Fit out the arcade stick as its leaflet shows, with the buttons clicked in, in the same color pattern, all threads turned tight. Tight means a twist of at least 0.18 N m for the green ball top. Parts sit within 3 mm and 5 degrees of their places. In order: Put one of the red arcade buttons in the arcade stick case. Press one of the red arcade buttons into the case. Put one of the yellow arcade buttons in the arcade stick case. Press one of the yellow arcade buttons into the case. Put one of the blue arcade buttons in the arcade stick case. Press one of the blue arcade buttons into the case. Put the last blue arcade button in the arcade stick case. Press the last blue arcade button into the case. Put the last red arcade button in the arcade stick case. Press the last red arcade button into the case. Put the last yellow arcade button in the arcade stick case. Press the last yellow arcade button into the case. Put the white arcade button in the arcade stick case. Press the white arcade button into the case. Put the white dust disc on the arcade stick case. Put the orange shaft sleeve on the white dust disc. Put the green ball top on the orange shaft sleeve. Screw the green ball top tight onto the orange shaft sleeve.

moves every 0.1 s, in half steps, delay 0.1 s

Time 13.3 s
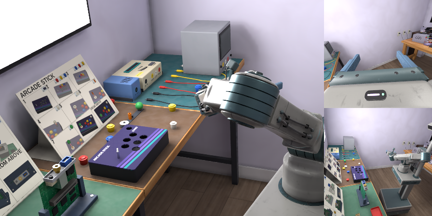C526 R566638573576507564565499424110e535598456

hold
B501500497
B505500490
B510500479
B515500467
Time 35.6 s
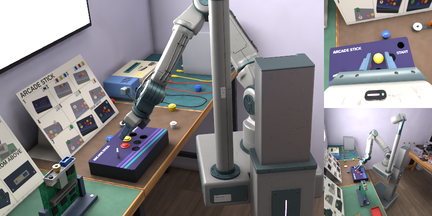C526 R448697614446580528546500589039e532591636

hold
hold
R500500500500500500474
hold
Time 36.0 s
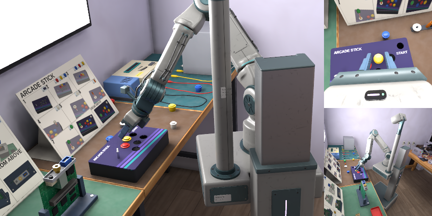C526 R448697614447580528546500589039e532590636

hold
hold
R502506499
R502514499
R500520500
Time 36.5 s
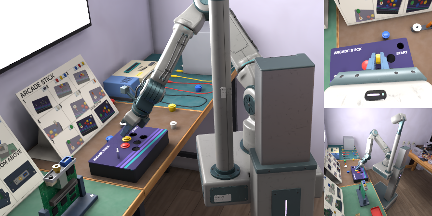C526 R448697614447580527546500589013e532591636

R500520500
R500520500
hold
hold
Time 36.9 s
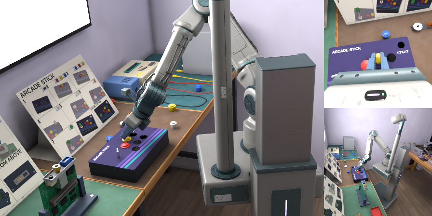C526 R448699614446579528546500589013e531593637

R497494504
R488474512498500496538
R462464541497496495500
R441474566497492493500e506498504
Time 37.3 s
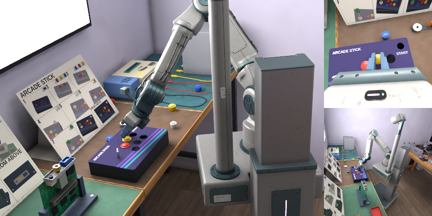C526 R446696616447580528546500589034e533589635

R426496586497490493500e491526522
R427516584497490493500e478544533
R448532558
R472544529499496498500
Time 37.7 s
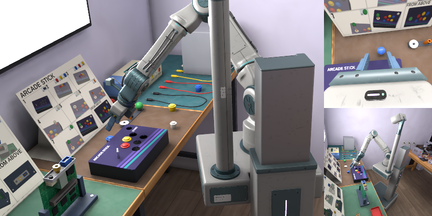C526 R432696632450583522540500592051e529596640

R491538509
R497522504
R500510500500500500500
hold
